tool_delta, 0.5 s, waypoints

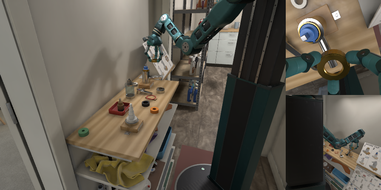R 69 294 1165, 0 100 0, 97 0 25, 42, tips 0 -29 152, 25 15 152, -26 15 152. Base. Camera 1381, -1 43 90, 100 3 0

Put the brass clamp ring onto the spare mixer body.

R509441502500500473485t500521491i473485485m528484485 B500500500
